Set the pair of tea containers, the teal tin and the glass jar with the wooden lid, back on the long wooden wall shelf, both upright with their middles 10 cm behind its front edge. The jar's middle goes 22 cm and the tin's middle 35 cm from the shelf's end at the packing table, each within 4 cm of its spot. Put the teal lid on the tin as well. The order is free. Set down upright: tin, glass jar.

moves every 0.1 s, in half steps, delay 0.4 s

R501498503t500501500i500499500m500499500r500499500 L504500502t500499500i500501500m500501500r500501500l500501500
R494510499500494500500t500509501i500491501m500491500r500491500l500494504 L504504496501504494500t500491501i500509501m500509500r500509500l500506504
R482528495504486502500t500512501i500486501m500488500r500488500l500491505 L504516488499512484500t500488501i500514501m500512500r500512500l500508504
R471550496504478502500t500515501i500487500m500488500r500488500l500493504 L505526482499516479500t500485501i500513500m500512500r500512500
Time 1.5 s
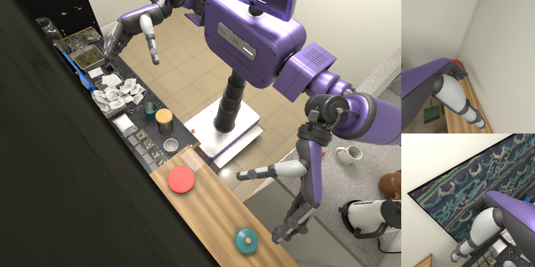C563 R437677425494547412400499506168t526482716i537682718m507683719r478684713l451681680e397660572 L554671277423555466449481584168t526518716i537318718m507317719r478316713l451319680e710659338

R462566499504472502500t500513500i500489500m500488500r500488500 L504528479500516478500t500487500i500511500m500512500r500512500
R463576506503470504500t500513500i500488500m500488500r500488500l501491504 L505528480500516478500t500487500i500512500m500512500r500512500l500501501
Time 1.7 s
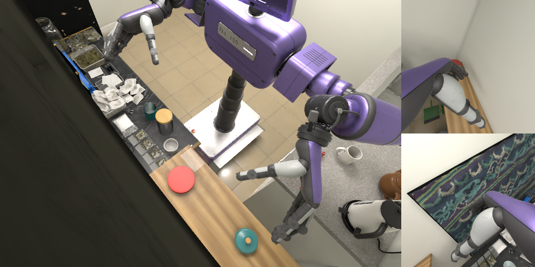C563 R436678425495547412400499505168t526485717i537679719m507681719r478681713l451679681e397662574 L555672277424556467450482584168t527515717i537321719m507320719r478319713l451322681e710658338

R466582514504468504500t500511500i500489500m500488500r500488500l501490504e517582612 L505526482497516479500t500494500i500505500m500512500r500512500l500501501
R472586520504468504500t500506500i500495500m500495500r500495500l500489504e524572608 L505528482497516479500t500494500i500505500m500505500r500505500l501504502
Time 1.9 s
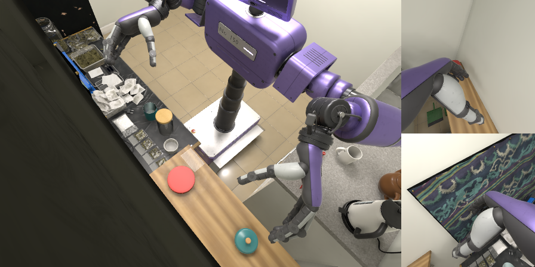C563 R434683424502549413400498497149t527494718i537668720m507671719r478672713l451673684e396668581 L555675275427562472454486588149t527506718i537332719m507329719r478328713l451327684e710660337

R477588520505468503500t500503500i500497500m500495500r500495500l500495502e525562591 L506528479498514477500t500499500i501500500m500499500r500504500l501509504
R478590525504474502500t500502500m500499500l499500500e524554568 L505526480498514477500t500492500i500504500m499500500l501512505
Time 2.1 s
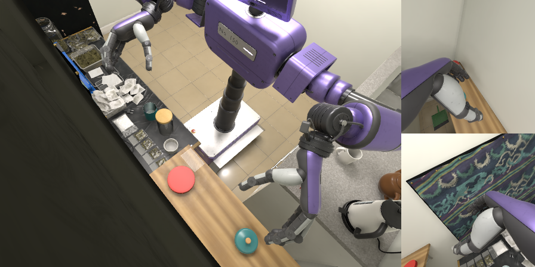C563 R430692423511551415401496485133t527503718i537661719m507663719r478664713l451669686e397677593 L555679273431568477459489591133t527497718i537339719m507337719r478336713l451327684e710660337

R483594529502482501500t500508500i500495500m500498500e521544551 L503528481497516479500t500499500i500501500m500501500l500501501
R492596534501490503500t500502500i500499500 L505528482497516479500t500492500i499505500m500504500l500504502
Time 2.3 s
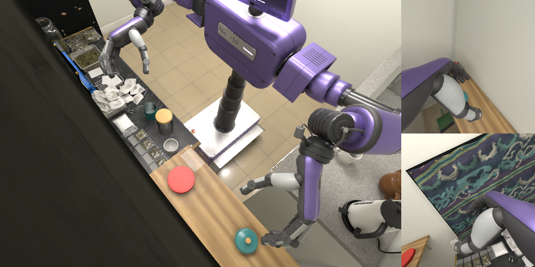C563 R428701425522554418404495471122t527509718i537655719m507658719r478658713l453658690e400684605 L555683271435574482465492593126t527494718i537342719m507343719r478342713l451329685e709659337

R500598536t500498500i500501500m500498500 L505530480497514479500t500502500i500501500
R502600539502502501500 L503528481497514479500
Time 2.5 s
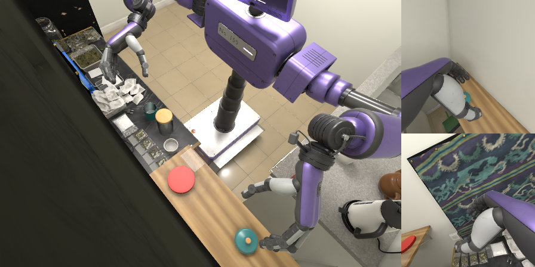C563 R426711427531556423409495460119t527510718i537654719m507656719r478656713l452657691e403689614 L555687269441580486470495595123t527492718i537343719m507341719r478343713l452336688e708656337

R504602540 L500528482497516479500
R504600540503500499500t500499500 L500528482497516479500
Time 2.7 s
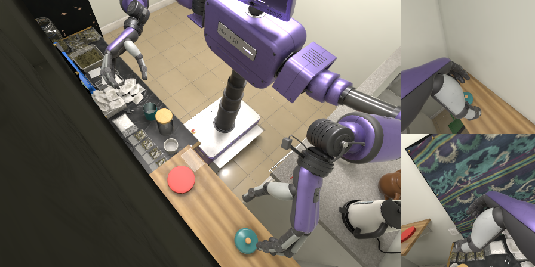C563 R425719429534556424411495455114t527514718i537652719m507656719r478655713l452658690e405691618 L555689268446583489475497597120t527490718i537344719m507342719r478343713l452337689e707655337

R509598540503498499500 L503530481497514479500
R508582538503498499500 L504526484497512483500
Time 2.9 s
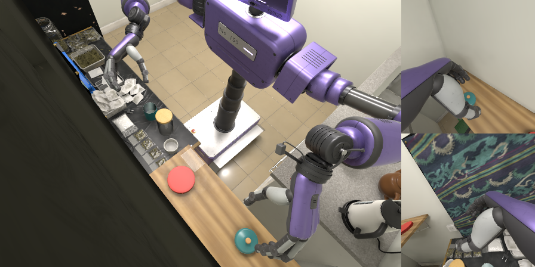C563 R425732433534556425411493455117t526511718i537654719m507655719r478655713l452658690e409698626 L556694265454589493483499598118t527489718i537346719m507344719r478344713l452341690e704650337

R508560529e501510498 L503518490497510487500
R507544522502498501500 L504510493496506491500
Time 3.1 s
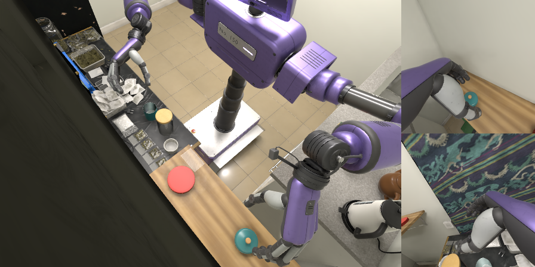C563 R425743438534556425411493454118t526510718i537654719m507654719r478655713l452658690e412701630 L556698263462592496490500599119t527491718i537346719m507345719r478344713l452341690e701646337

R506540519 L503510495496506494500
R503542520 L502512496497506492500
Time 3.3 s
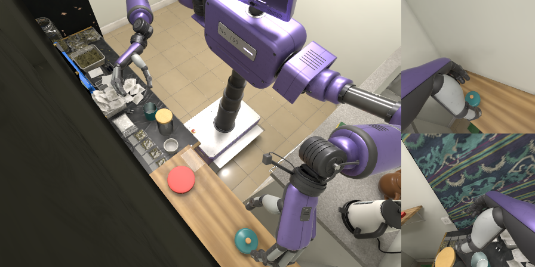C563 R426750441535556425412493454118t526510718i537654719m507654719r478655713l452658690e413702632 L557700261468595498494501600119t527491718i537346719m507344719r478344713l452341690e700645336

R503530515503500499500e496524491 L502508496498504495500
R504516509e495530488 L504504497497502496500
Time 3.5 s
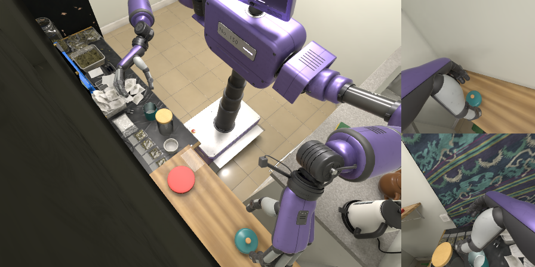C563 R427757444536556425412493453118t526510718i537654719m507654719r478655713l452658690e416704636 L557703260473596498498501600119t527491718i537346719m507345719r478344713l452341690e697642336

R503510508e496532487 L505504498499502497500
R504512509e496532489 L503502499499502497500
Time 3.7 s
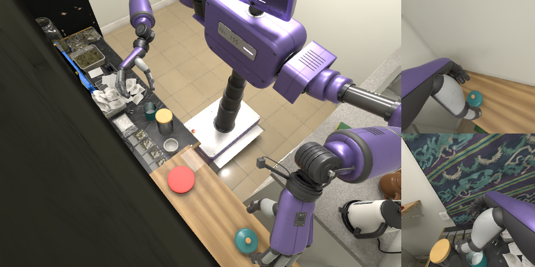C563 R427760445536556425412493453118t526510718i537654719m507654719r478655713l452658690e416704636 L557704260475597499500502600119t527491718i537346719m507345719r478344713l452341690e696642336

R504514509e496530489 L503502499499502497500
R504514509e498532490 L503502499499502497500
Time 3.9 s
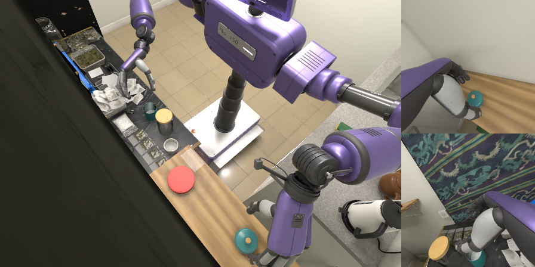C563 R427764446536556426412494453118t526510718i537654719m507654719r478655713l452658690e417705637 L557705259477597499502502600119t527491718i537346719m507345719r478344713l452341690e695641336

R505514507e497534492 L504502500499502497500
R504516509500498500500e498532490 L505504498500504496500
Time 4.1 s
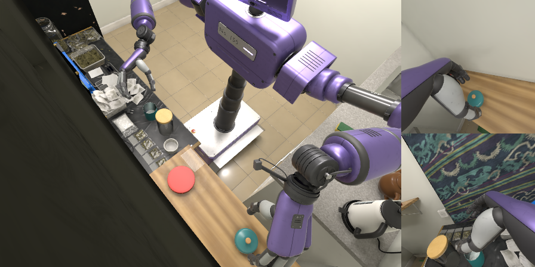C563 R428765447536557426412493452118t526510718i537654719m507654719r478655713l452658690e418709639 L557706258479598499503502600119t527491718i537346719m507345719r478344713l452341690e694640335

R503514508e499534493 L503506499
R502514510e500532491 L501504498499502497500
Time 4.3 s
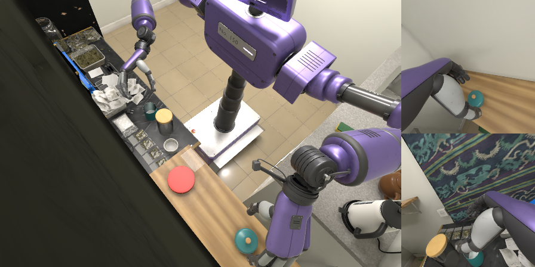C563 R428766448536557426412493452118t526510718i537654719m507654719r478655713l452658690e419710639 L557706258480598499504502600119t527491718i537346719m507345719r478344713l452341690e694640335

R504514509e500536491 L505502498499502497500
R504514509e502540492 L505502498500502496500
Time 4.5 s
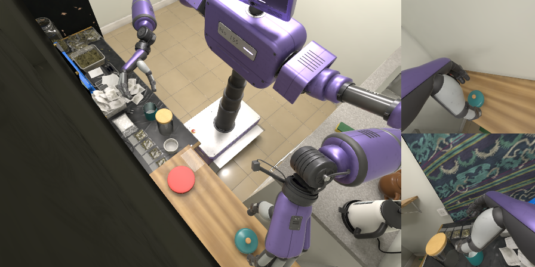C563 R428768449536557426413493452118t526510718i537654719m507654719r478655713l452658690e420712640 L557707258482598499506502600119t527491718i537346719m507345719r478344713l452341690e693639335

R504518511e505544494 L504504497498504495500
R503520513e507544495 L502508496499506493500
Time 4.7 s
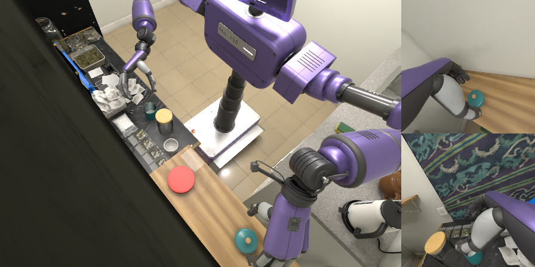C563 R428769449537557427413493451118t526510718i537654719m507654719r478655713l452658690e421713641 L557708258483598500506502600119t527491718i537346719m507345719r478344713l452341690e692639335

R504522513e508544497 L502508496499506493500
R505520512e509546496 L502508496498504495500
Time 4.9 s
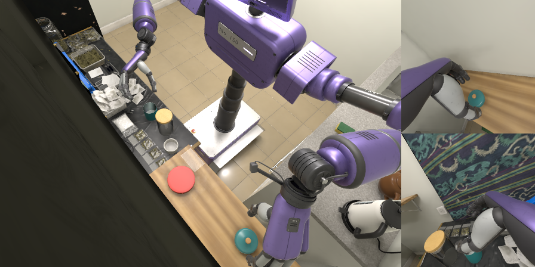C563 R429771450537557427413493451118t526510718i537654719m507654719r478655713l452658690e422716642 L557708257485599500508501600119t527491718i537346719m507345719r478344713l452341690e691638335

R503520513e511548496 L502508496498504495500
R502520514500498504500e512546499 L503510495499506493500
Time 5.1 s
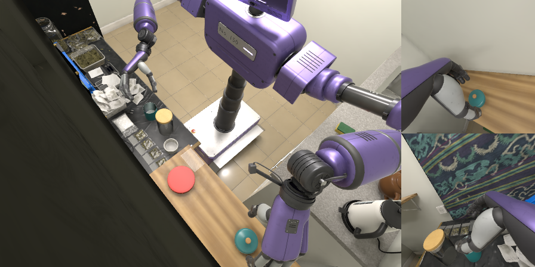C563 R429773451537557427413493451118t526510718i537654719m507654719r478655713l452658690e423717642 L557709257487599500509501600119t527491718i537346719m507345719r478344713l452341690e691638335

R503524517e515548501 L502516492499510488500
R504528518e518550500 L500520491498510486500
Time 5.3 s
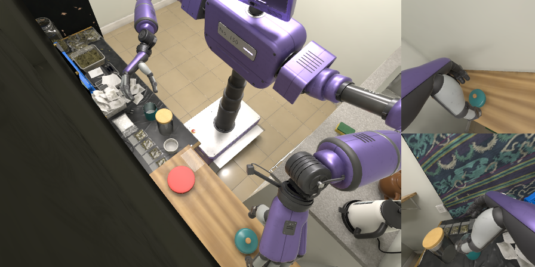C563 R429776452537557427413495451118t526510718i537654719m507654719r478655713l452658690e425720644 L557711256490600500512501599119t527491718i537346719m507345719r478344713l452341690e688636334

R504520513e512544495 L503512495497506492500
hold
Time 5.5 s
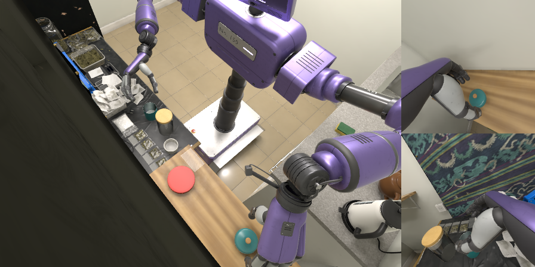C563 R429778453537557427413494451118t526510718i537654719m507654719r478655713l452658690e427723645 L557712255493600500514500599119t527491718i537346719m507345719r478344713l452341690e687635334

hold
L505498503499500502500
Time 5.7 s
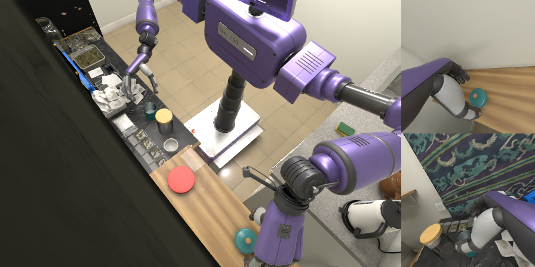C563 R430781454537558427413493450118t526510718i537654719m507654719r478655713l452658690e429726647 L557714254499600501518499598119t527491718i537346719m507345719r478344713l452341690e683634333

L502500501
L502498501
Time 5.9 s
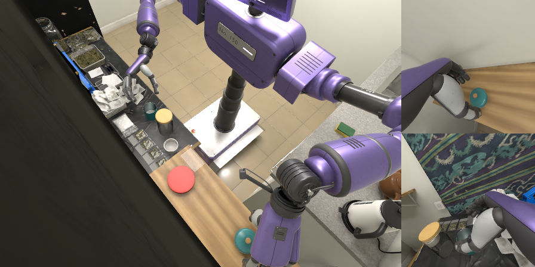C563 R430782455537557427413494451118t526510718i537654719m507654719r478655713l452658690e430728647 L557715254501600500519499598119t527491718i537346719m507345719r478344713l452341690e683633333

hold
hold
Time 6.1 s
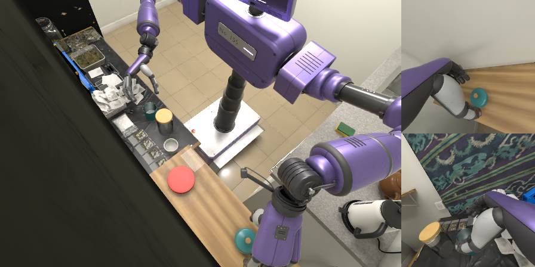C563 R430782455537557427413493451118t526510718i537654719m507654719r478655713l452658690e430727647 L558715254500600500519500598119t527491718i537346719m507345719r478344713l452341690e684634333

R503500508 L505496503
R503498508 L507494504
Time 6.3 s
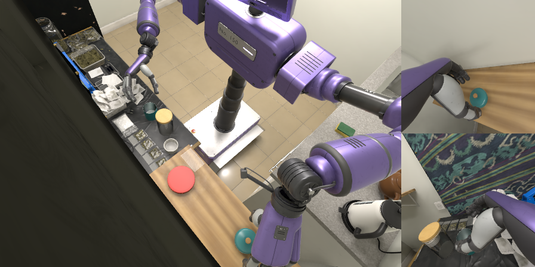C563 R430782455537557427413493451118t526510718i537654719m507654719r478655713l452658690e430728647 L557715253500600500520500598119t527491718i537346719m507345719r478344713l452341690e683634333

R503498508
L507496504
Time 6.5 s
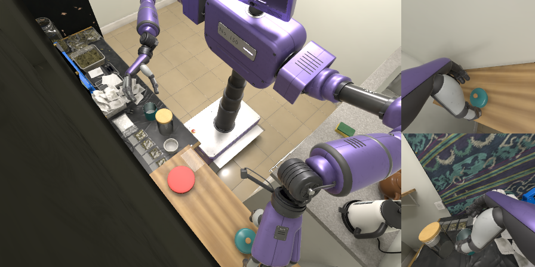C563 R430782455537557427413493451118t526510718i537654719m507654719r478655713l452658690e430727647 L558715253500600500519500598119t527491718i537346719m507345719r478344713l452341690e683634333

hold
hold
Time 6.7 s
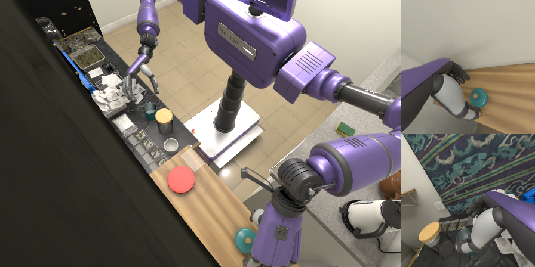C563 R430782455537557427413494451118t526510718i537654719m507654719r478655713l452658690e430727647 L558715254500600500519500598119t527491718i537346719m507345719r478344713l452341690e684634333

R504516497t500503500i500498500m500497500r500498500l500496501 L502512501t500497500i500503500m500503500r500503500l500505501
R507536490t500505500i500495500m500495500r500495500l500493501e510582476 L502528501t500495500i500505500m500505500r500505500l500506501
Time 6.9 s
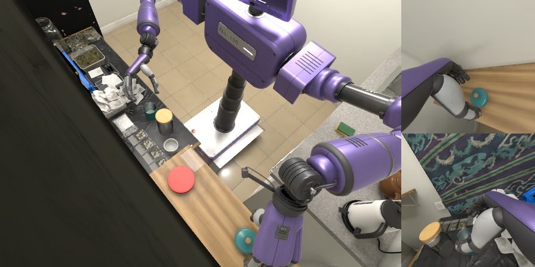C563 R430782455537557427413494451118t526510718i537654719m507654719r478655713l452658690e430727648 L558714254500600500519500598119t527491718i537346719m507345719r478344713l452341690e684634334

R509556482t500505500m500495500e520610470 L502542501i500505500m500505500r500505500l500505501
R513564479t500505500i500495500m500495500r500495500e524614465 L502544501t500499500i500501500m500501500r500504500
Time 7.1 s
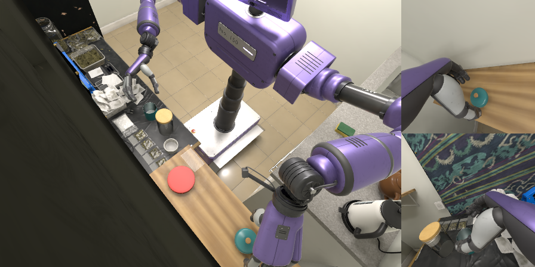C563 R430782455537557427413494451118t526510718i537654719m507654719r478655713l452658690e430727648 L558714254500600500519500598119t527491718i537346719m507345719r478344713l452341690e684634334

R516564477i500498500m500499500e528612463 L502540501t500493500i500504500m500502500
R514562478t500512500i500494500m500497500e531604462 L502538501t500498500i500501500m500502500
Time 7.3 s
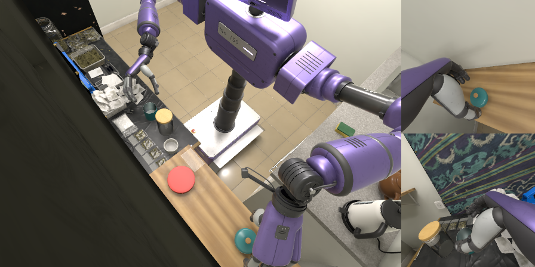C563 R431784454537558427414493450116t526511718i537653719m507653719r478654713l452655691e431728647 L558716254500600500519500598117t527490718i537347719m507346719r478345713l452344691e684634333

R512554481t500503500i500498500m500499500r500499500e530588463 L502532501t500494500i500504500
R510546485t500499500e523572467 L502528501t499502500i500499500
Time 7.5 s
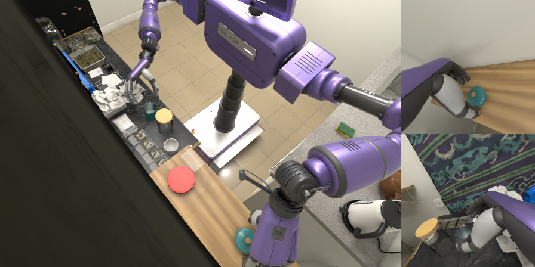C563 R431792451537558427414493450108t527515718i537649719m507649719r478650713l452651691e435743644 L558722253500600500519500598110t527487718i537350719m507349719r478349713l452347691e684636332

R509534491i500502500e516554472 L504522502
R507522495e510540476 L504516502
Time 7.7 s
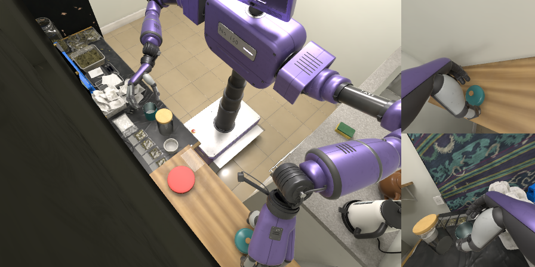C563 R433799448537558427414493450102t527519718i537647719m507648719r478648713l452651691e438753642 L557727253500600500520500598105t527483718i537352719m507350719r478350713l452347691e683637331

R504510497e502526479 Lt500501500
Rt500499500e493514483 L503500504
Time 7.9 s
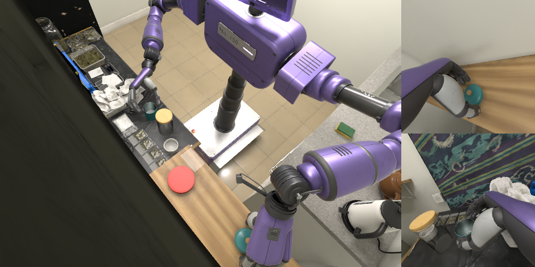C563 R433803447538557427414493450098t527522718i537645719m507647719r478648713l452651691e440757641 L557729253500600500519500598104t527482718i537353719m507351719r478350713l452347691e683638331

hold
hold
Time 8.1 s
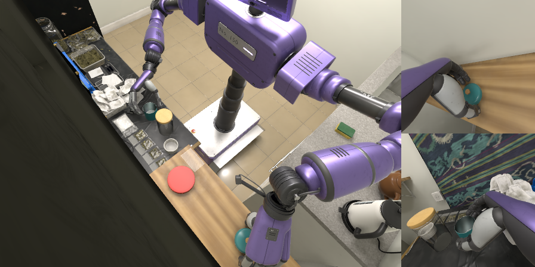C563 R434807445537557427414493450102t526518718i537646719m507647719r478648713l452651691e444763639 L557732253500600500520500598107t526484718i537352719m507351719r478350713l452347691e683639330

hold
hold
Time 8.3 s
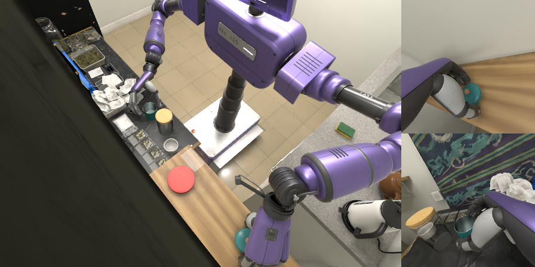C563 R434808445537557427413493451102t526518718i537646719m507647719r478648713l452651691e445764639 L557732253500600500519500598107t526484718i537352719m507351719r478350713l452347691e683639330

hold
R502500501
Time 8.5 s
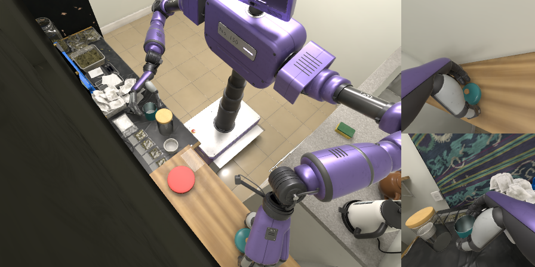C563 R434807445537557427413493451103t526518718i537646719m507647719r478648713l452651691e445765639 L557733253500600500519500598107t526484718i537352719m507351719r478350713l452347691e683639330

hold
hold
